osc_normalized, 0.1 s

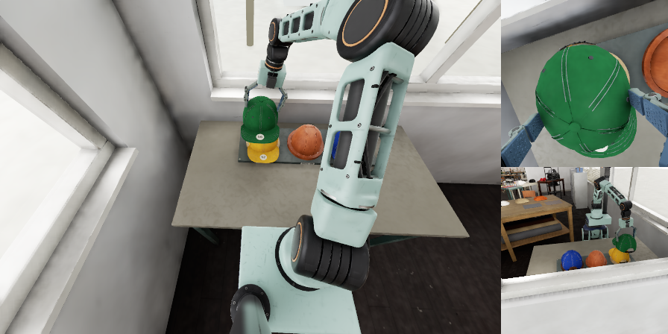R 609 107 242, 1 15 -99, 0 -99 -15, 133. Base. Camera -11 138 731, 53 2 -85, 4 -100 0

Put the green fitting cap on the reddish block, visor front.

[-0.015, -0.166, 0.001, 0.000, 0.000, 0.000, -0.59, 0.000, 0.000, 0.000]
